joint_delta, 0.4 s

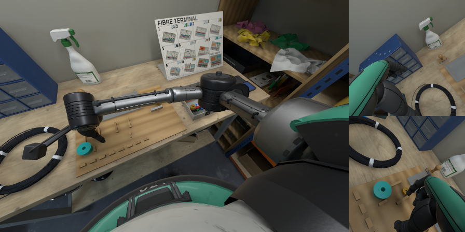R joints 71 5 -84 104 39 -78 57, 357 189 975, -1 0 -100, 77 64 -1, 40, tips 15 9 125, 15 85 125, 6 43 75, -10 40 66, -22 39 60. L joints 93 86 -41 117 89 -105 37, 361 378 1301, 0 -1 -100, -99 -16 0, 96, tips 15 12 123, 21 -106 124, 4 -106 125, -13 -107 122, -28 -104 102. Torso joints 319. Base. Head -18 52. Camera 95 -22 1364, 54 -19 -82, -30 -95 2

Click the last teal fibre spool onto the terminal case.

R517392445395489531556501t501500500i500500500r500500500l501500500 L500499500502500500502500 B500500500
